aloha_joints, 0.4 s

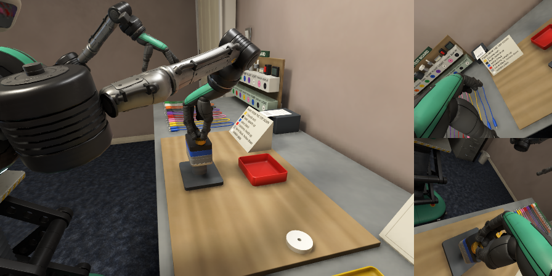R joints 106 15 -81 54 124 -96 -83, 562 -14 953, 1 0 -100, -60 80 0, 6, tips 13 36 124, 24 58 126, 6 56 124, -10 40 66, -21 39 60. L joints 98 78 -50 116 82 -91 35, 489 326 1067, 0 0 -100, -100 0 0, 96, tips 15 12 123, 21 -106 124, 4 -106 125, -12 -107 122, -28 -104 102. Torso joints 167. Camera 472 -537 1165, 19 90 -39, 98 -22 -3
[1.702, 1.365, -0.881, 2.021, 1.428, -1.595, 0.604, 1.00, 0.015, 0.012, 0.123, 0.021, -0.106, 0.124, 0.004, -0.106, 0.125, -0.012, -0.107, 0.122, -0.028, -0.104, 0.102, 1.852, 0.266, -1.419, 0.942, 2.162, -1.674, -1.448, 0.06, 0.013, 0.036, 0.124, 0.024, 0.058, 0.126, 0.006, 0.056, 0.124, -0.010, 0.040, 0.066, -0.021, 0.039, 0.060, 0.167]

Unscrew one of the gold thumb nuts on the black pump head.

[1.701, 1.366, -0.882, 2.020, 1.429, -1.593, 0.602, 1.00, 0.015, 0.012, 0.123, 0.021, -0.106, 0.124, 0.004, -0.106, 0.125, -0.012, -0.107, 0.122, -0.028, -0.104, 0.102, 1.862, 0.244, -1.415, 0.911, 2.163, -1.711, -1.481, 0.10, 0.015, 0.036, 0.125, 0.024, 0.058, 0.125, 0.007, 0.060, 0.126, -0.010, 0.040, 0.066, -0.021, 0.039, 0.060, 0.167]
